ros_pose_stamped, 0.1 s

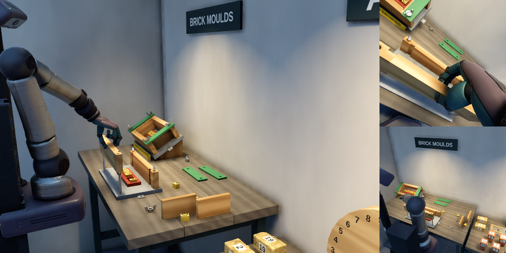R 309 190 172, 0 -1 -100, 100 -6 0, 18, tips 16 31 124, 24 64 125, 7 64 125, -10 43 56, -22 41 51. Base. Camera -68 -1269 575, 45 87 -22, 89 -46 -2
pose: {position: {x: 0.3091, y: 0.1895, z: 0.1717}, orientation: {x: 0.728, y: 0.685, z: -0.002, w: 0.003}}
gripper: {position: 0.0181}
thumb: {thumb_x: 0.0156, thumb_y: 0.0310, thumb_z: 0.1239}
index: {index_x: 0.0243, index_y: 0.0641, index_z: 0.1251}
middle: {middle_x: 0.0071, middle_y: 0.0642, middle_z: 0.1248}
ring: {ring_x: -0.0100, ring_y: 0.0433, ring_z: 0.0559}
little: {little_x: -0.0220, little_y: 0.0415, little_z: 0.0510}
base: {forward: 0.0000, left: 0.0000, turn_left: 0.000}

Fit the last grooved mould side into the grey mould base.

pose: {position: {x: 0.3102, y: 0.1897, z: 0.1643}, orientation: {x: 0.729, y: 0.684, z: -0.003, w: 0.006}}
gripper: {position: 0.0032}
thumb: {thumb_x: 0.0190, thumb_y: 0.0591, thumb_z: 0.1129}
index: {index_x: 0.0215, index_y: 0.0510, index_z: 0.1200}
middle: {middle_x: 0.0058, middle_y: 0.0496, middle_z: 0.1185}
ring: {ring_x: -0.0101, ring_y: 0.0435, ring_z: 0.0559}
little: {little_x: -0.0212, little_y: 0.0406, little_z: 0.0517}
